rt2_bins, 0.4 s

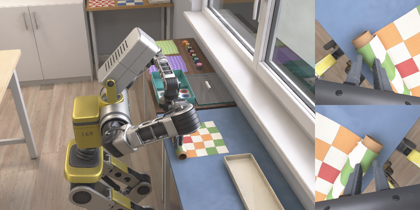R 319 -60 55, 0 0 -100, -70 -71 0, 21. L 317 129 55, 1 -1 -100, 71 -71 1, 21. Base. Camera 77 -1221 1045, 11 83 -55, 99 -13 -1

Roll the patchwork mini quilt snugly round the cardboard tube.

0 160 128 128 128 128 128 204 160 128 128 128 128 128 205 128 128 128
